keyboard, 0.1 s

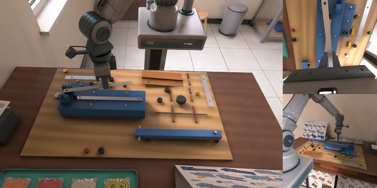R -117 501 454, 0 100 0, -19 0 98, 15. Base. Camera 646, 2 77 63, 100 -3 0

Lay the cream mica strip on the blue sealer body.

> d9 f9 s4 e3 x8
